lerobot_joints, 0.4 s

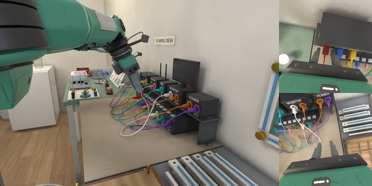R joints 108 61 -98 124 -101 80 -116, 554 -271 247, 42 0 -91, 0 -100 0, 29. L joints 99 43 -106 81 -98 61 -139, 769 309 156, 42 -1 -91, -1 -100 0, 37. Torso joints 622. Camera 360 -805 400, 34 89 -29, 94 -35 1
{"right_j1.pos": 107.7, "right_j2.pos": 61.0, "right_j3.pos": -98.0, "right_j4.pos": 123.8, "right_j5.pos": -101.2, "right_j6.pos": 79.9, "right_j7.pos": -115.7, "right_grip.pos": 26, "left_j1.pos": 99.0, "left_j2.pos": 43.4, "left_j3.pos": -106.5, "left_j4.pos": 81.2, "left_j5.pos": -98.0, "left_j6.pos": 61.1, "left_j7.pos": -138.9, "left_grip.pos": 33, "t1.pos": 621.9}

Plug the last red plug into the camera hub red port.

{"right_j1.pos": 107.8, "right_j2.pos": 61.0, "right_j3.pos": -97.9, "right_j4.pos": 123.9, "right_j5.pos": -101.3, "right_j6.pos": 79.9, "right_j7.pos": -115.7, "right_grip.pos": 26, "left_j1.pos": 100.1, "left_j2.pos": 44.5, "left_j3.pos": -106.1, "left_j4.pos": 83.3, "left_j5.pos": -98.3, "left_j6.pos": 61.8, "left_j7.pos": -137.9, "left_grip.pos": 33, "t1.pos": 621.9}
